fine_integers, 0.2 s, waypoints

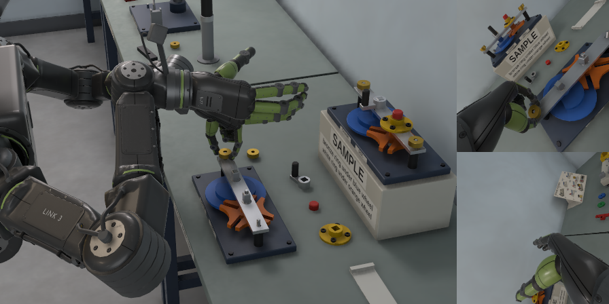R 488 -225 483, 90 44 4, 43 -88 -21, 96, tips 15 -12 123, 21 106 124, 4 106 125, -13 107 122, -28 104 102. L 509 167 84, 0 0 -100, -97 26 0, 8, tips 4 -29 125, 26 -61 125, 7 -45 70, -10 -41 62, -22 -41 56. Base. Camera 143 -1241 1027, 22 81 -54, 96 -26 -1
48844,-22465,48257,-18902,-2262,-18658,9600,1494,-1203,12306,2111,10564,12424,394,10632,12533,-1255,10667,12163,-2815,10435,10223,50874,16733,8367,-19164,24890,-84,848,350,-2934,12463,2614,-6110,12541,661,-4455,6975,-987,-4128,6193,-2164,-4082,5568,0,0,0

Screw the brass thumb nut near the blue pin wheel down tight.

48874,-22465,48242,-18901,-2271,-18663,9600,1492,-1200,12307,2112,10562,12425,393,10631,12533,-1256,10666,12164,-2816,10434,10224,50954,16784,8323,-19156,24889,-85,0,-50,-3334,12463,3014,-5810,12541,659,-4455,6986,-994,-4122,6118,-2137,-4085,5573,2,-4,-1
